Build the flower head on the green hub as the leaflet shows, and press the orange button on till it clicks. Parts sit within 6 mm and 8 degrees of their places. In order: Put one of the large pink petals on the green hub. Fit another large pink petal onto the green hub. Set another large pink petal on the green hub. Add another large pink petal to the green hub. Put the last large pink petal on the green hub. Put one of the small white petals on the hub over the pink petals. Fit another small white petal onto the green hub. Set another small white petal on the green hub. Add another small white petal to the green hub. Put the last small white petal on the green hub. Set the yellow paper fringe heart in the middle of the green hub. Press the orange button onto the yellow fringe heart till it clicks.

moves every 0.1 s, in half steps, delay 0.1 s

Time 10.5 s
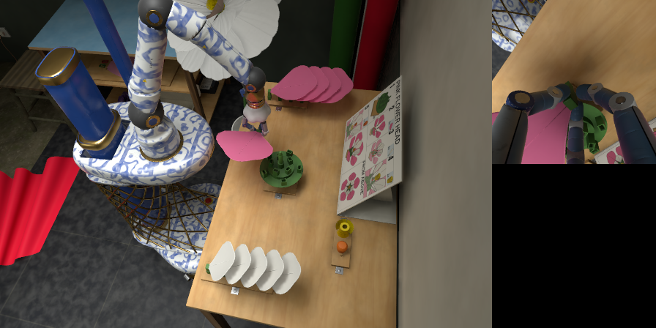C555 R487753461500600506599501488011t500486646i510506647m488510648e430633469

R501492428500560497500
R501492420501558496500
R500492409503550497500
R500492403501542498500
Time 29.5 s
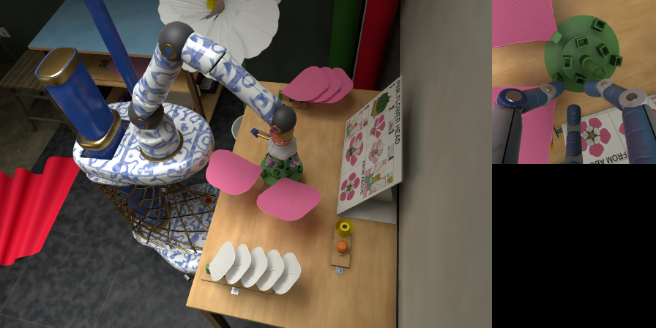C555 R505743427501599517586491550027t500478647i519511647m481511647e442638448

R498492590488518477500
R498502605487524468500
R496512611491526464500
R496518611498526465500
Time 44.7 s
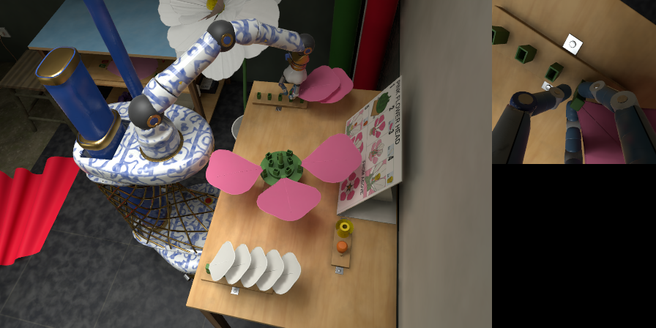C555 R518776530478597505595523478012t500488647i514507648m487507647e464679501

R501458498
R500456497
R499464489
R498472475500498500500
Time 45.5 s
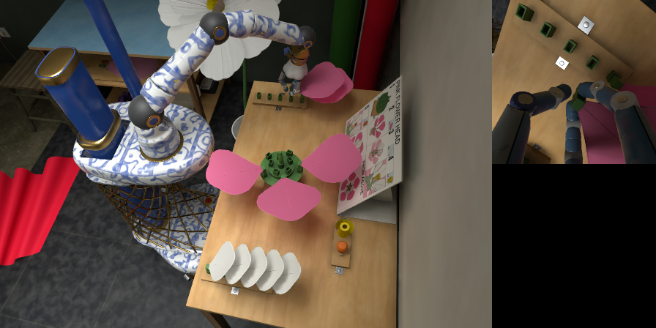C555 R518762518479598505597521489012t500488647i514507648m487507647e460664493

R490480400502448494500
R491480399502444494500e482456459
R491482401501444493500
R491484401500444494500
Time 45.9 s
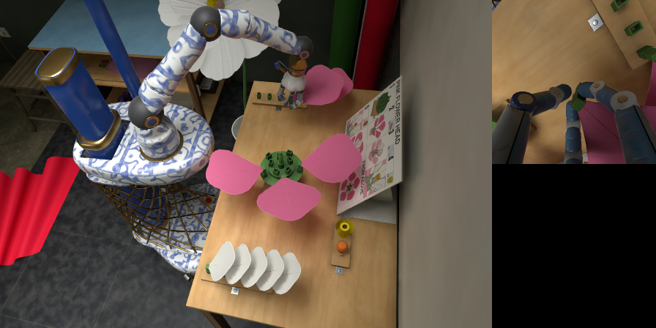C555 R516758496484599500595515528012t500488647i514507648m487507647e456654483

R490484400498444496500
R490484400498444496500
R491486399498444496500
R491486399497446497500
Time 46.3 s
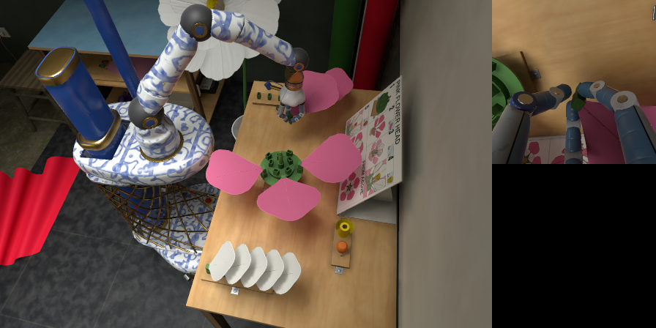C555 R514755474490599495576511564012t500488647i514507648m487507647e452647472

R491488401497456500500
R492490407497468500500
R495496425498480499500
R494500448498490499500
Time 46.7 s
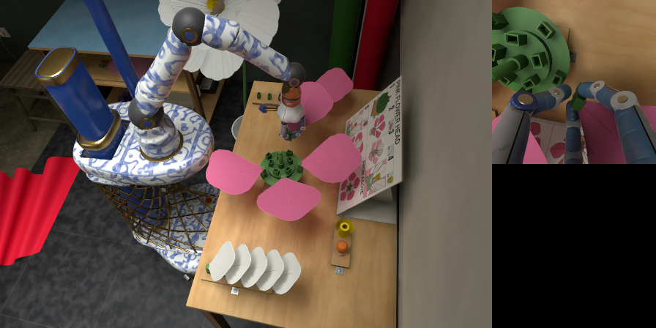C555 R512753453494599491553511584012t500488647i514507648m487507647e450643463

R496502473
R499500492
hold
hold
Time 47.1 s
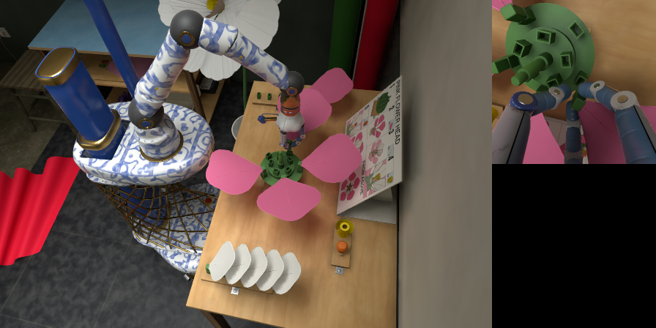C555 R512753448494599491551511585012t500488647i514507648m487507647e450643461

R500500500499500502500
R500504500499500504500
R502508501499498504500
R502512501499498504500
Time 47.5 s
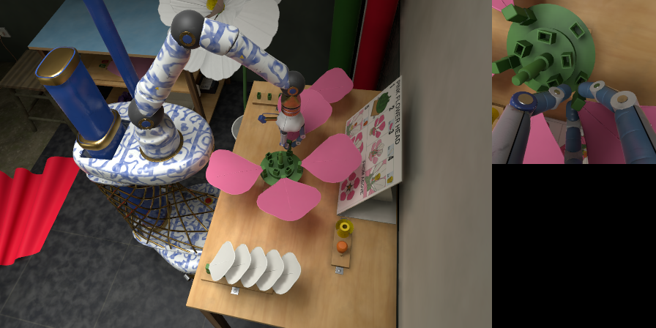C555 R512753448492599490551512585012t500488647i514507648m487507647e451644462

R500512500499498504500
R500510500
R500510500
R500512500
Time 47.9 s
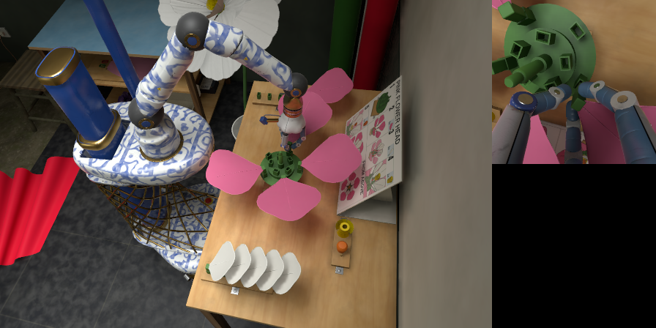C555 R512756448490599489549514586012t500488647i514507648m487507647e453646462

R500512500
R500510500
R500510500
R500510500
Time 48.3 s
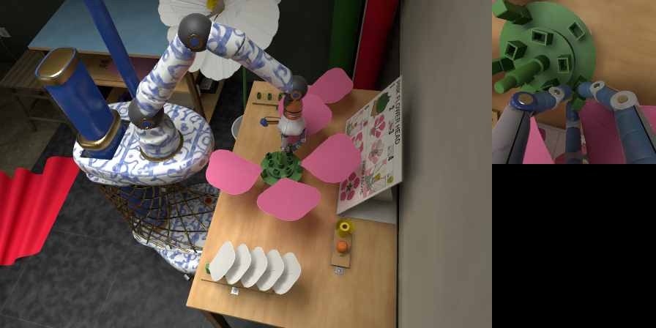C555 R512759448490599489549514586012t500488647i514507648m487507647e455647462

R500510500502500501500e508506506
R500512500
R500512500
R500510500
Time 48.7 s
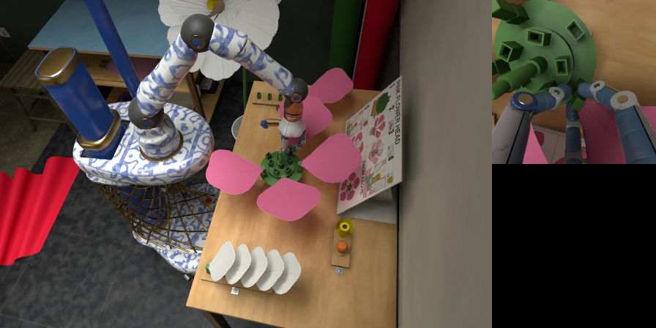C555 R512761448490599490549514586012t500488647i514506648m487506647e456648463

R500508500
R500500500
hold
hold
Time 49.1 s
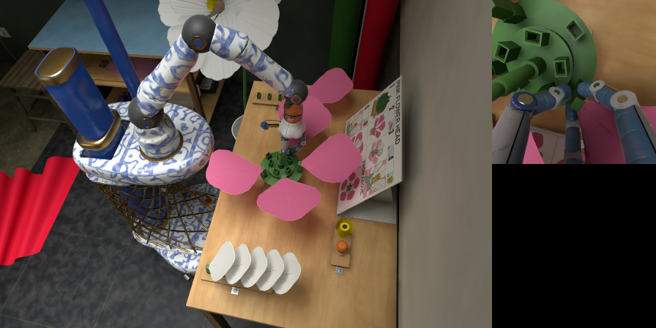C555 R512762448490599490549514586011t500488647i514506648m487505647e456648463

hold
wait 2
Ri493500498m508500497
Ri505503499m495503499
hold
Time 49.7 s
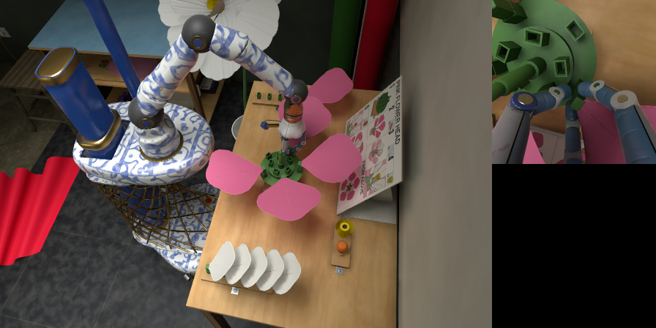C555 R512762448490599490549514586013t500488647i515506648m486506647e456648463

Ri505503499m495503499
Ri507504500m494504500
Ri504503501m495504501
Ri502503500
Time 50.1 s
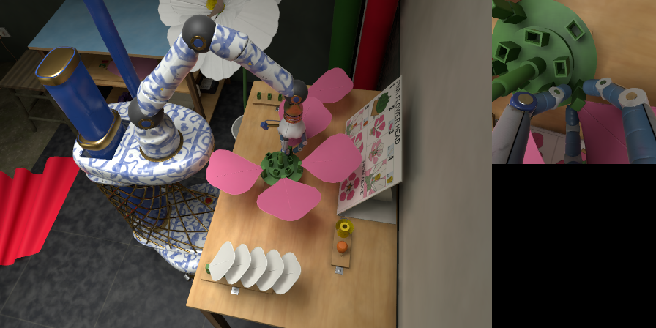C555 R512762448490599490549514586023t500488647i522510647m480510646e456648463

Rm499502501
hold
hold
R498480499495500503500
R498458496489500507500
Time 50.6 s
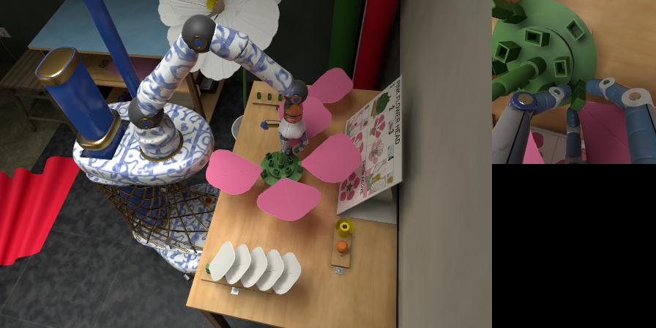C555 R512760447489599488549516586025t500488647i521512647m479512647e456648463

R500442500491500505500
R500434506497502500500
R503436518501504496500
R504446532503506490500
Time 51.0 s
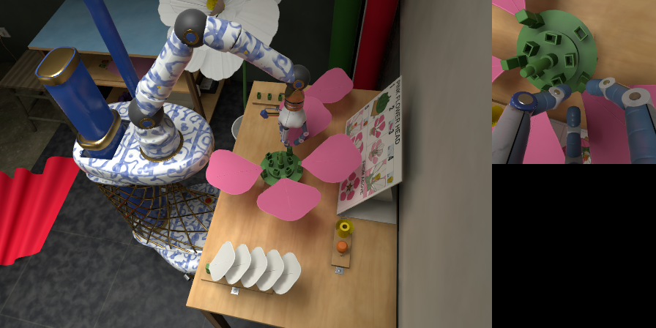C555 R512747449488598485550519584025t500488647i522512647m479512647e450643464

R508454553507512480500
R510458569512518471500
R510466576515524463500
R511474580521530460500
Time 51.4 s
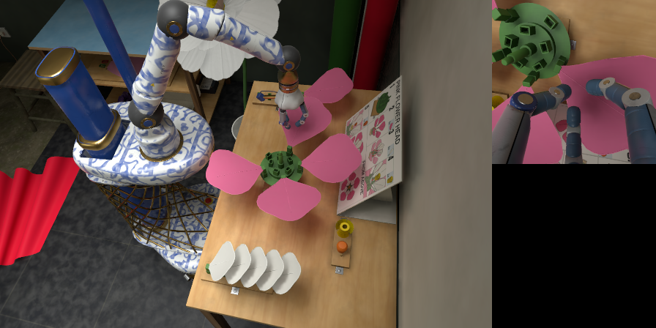C555 R514738463508599493563501578025t500488647i521512647m479512647e439636466

R510480581526532459500
R510486584529532462500
R512488591531536469500
R516492599531538479500
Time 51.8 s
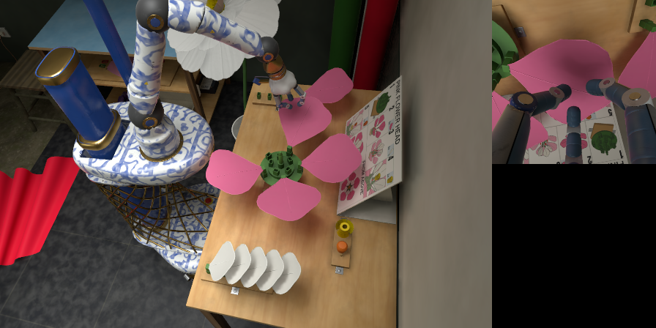C555 R518734482535594507577468556025t500488647i521512647m479512647e429632467

R519498602530538492500
R519504602527536502500
R519514599523536514500
R518526596519536524500
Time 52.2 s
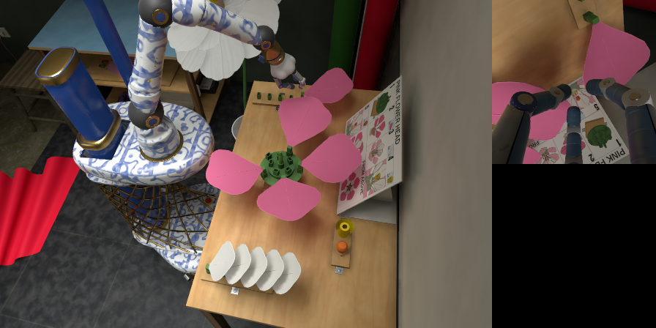C555 R522735504537592514589461525025t500488647i521512647m479512647e433635476

R519538586511536533500e560554569
R518546572505534541500e570570569
R514556561498532546500
R514566548496530549500
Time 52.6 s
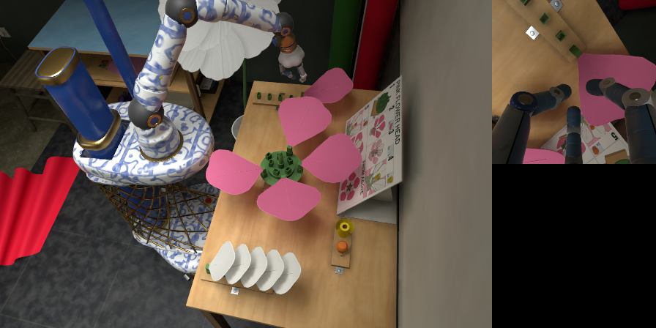C555 R525745521511599511599489498025t500488647i522512647m479512647e448650490

R512578539493528546500
R510588532492524543500
R506588521494516532500
R505582509496510517500
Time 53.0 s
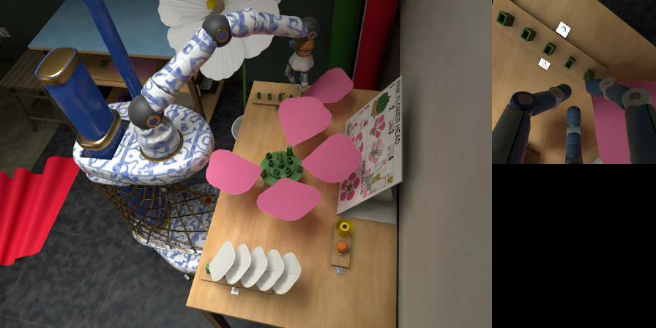C555 R526763528481598505596520480025t500488647i522512647m479512647e466678497

R506562502499504507500
R511544499
R515532497
R515524497
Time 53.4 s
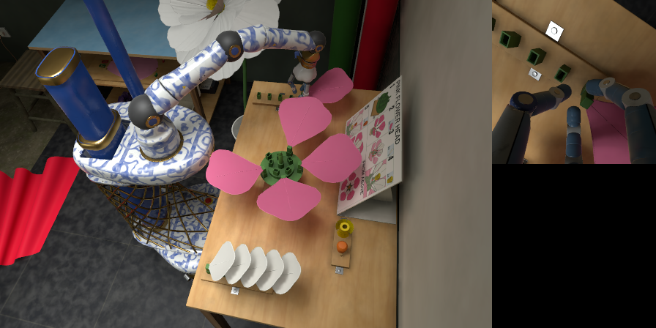C555 R528774528477597505595523478025t500488647i522512647m479512647e470689497

R510512498
hold
hold
hold
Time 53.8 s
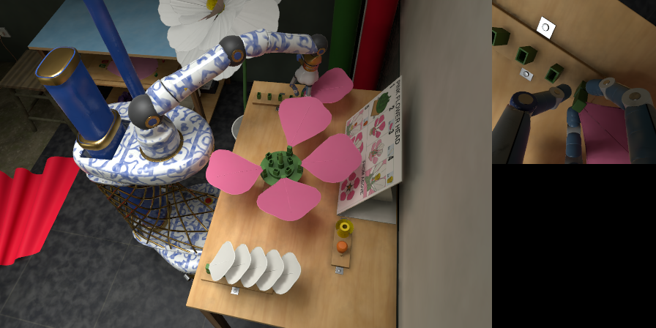C555 R529776528478597505595523478025t500488647i522512647m479512647e471691497

R501500498
Ri495497501m505497501
hold
Ri495497501m506497501
Ri493496499m507496499
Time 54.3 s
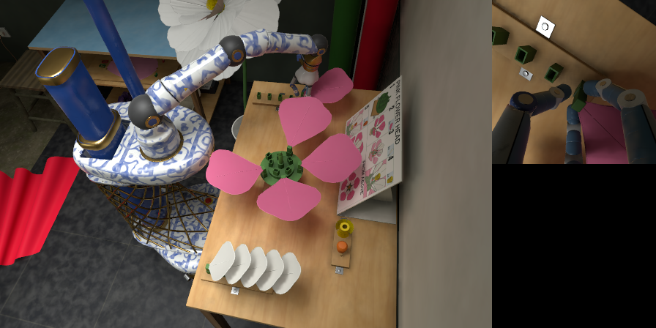C555 R530776528478597505595523478018t500488647i517510648m483510648e471691496

hold
hold
Ri494498498m506497497
Ri492497497m509497496
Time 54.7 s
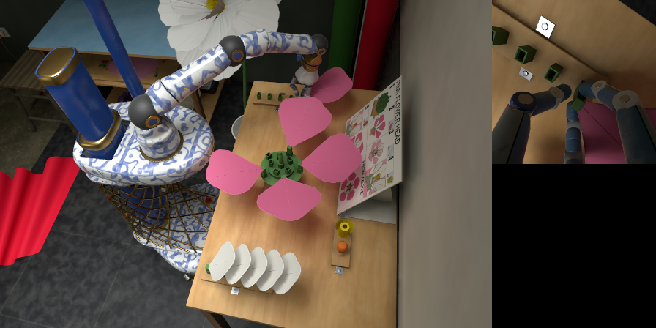C555 R530776528478597505595523478014t500488647i515508647m486507648e471691496

Ri490497497m511496495
Ri489497496m512496494
Ri488498495m513497494
Ri487498494
hold
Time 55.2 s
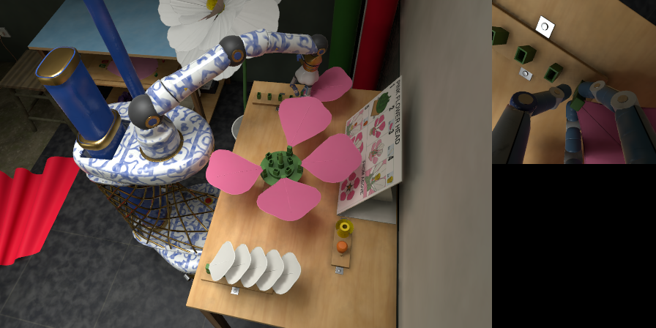C555 R530776528478597505595523478012t500488647i514507647m487507647e471691496

R500490500
R500474500
R500458500
R500444500
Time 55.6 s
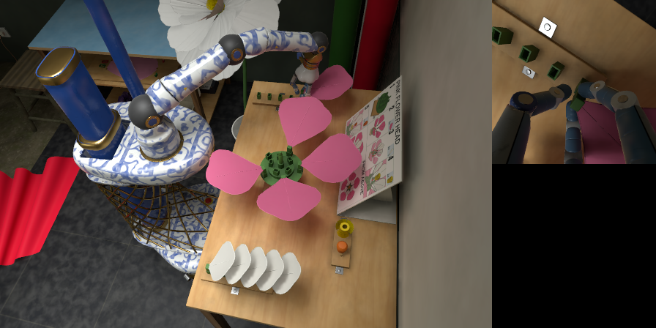C555 R530771528478597505595523478012t500488647i513507647m486506647e471689496

R497426497500496500500
R494408495501486498500
R491402489504472495500
R483408483505460494500
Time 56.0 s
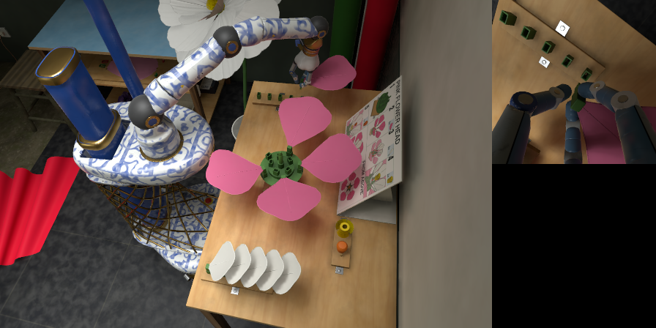C555 R529753527479598505597521490012t500488647i513506647m486506647e467677494

R475422477505452494500
R468436470505448494500
R462452461505446494500e451422480
R456466456505444494500
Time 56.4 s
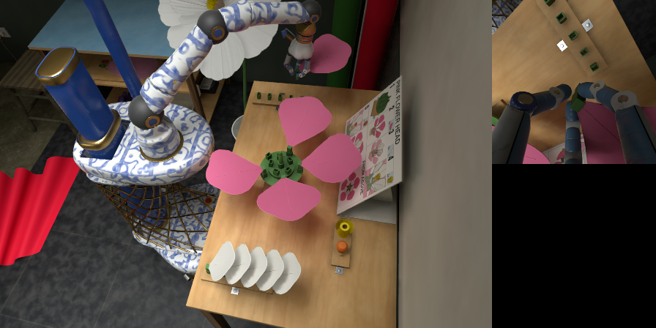C555 R522739520484599502595515528012t500488647i513506647m486506647e458660490

R452482452504444493500
R450494450502444494500
R450502448502444494500
R453508447502444494500
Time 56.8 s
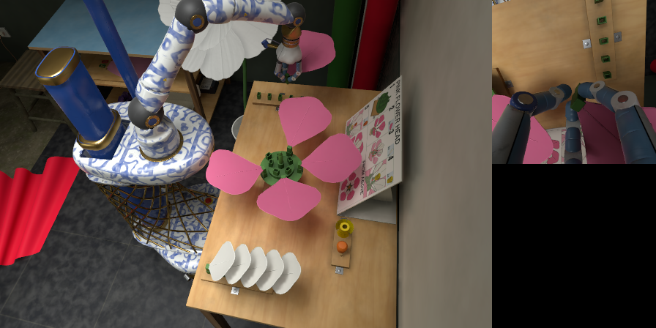C555 R511737509490599500575508565012t500488647i513506647m486506647e447646483

R455508444501444496500
R459510443500444497500
R462510439498444496500
R466510438498444496500
